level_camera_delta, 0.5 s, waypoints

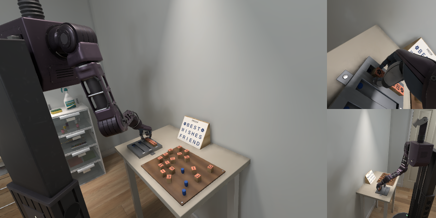R -156 465 901, 1 100 0, 81 -1 58, 17, tips 13 19 104, 13 59 105, 6 37 56, -9 34 49, -19 35 44. Base. Camera 491, -4 30 95, 99 11 0

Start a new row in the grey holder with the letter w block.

R515476477499500501499t500501499i500498500m499500506r500500506l501499505 B500500500
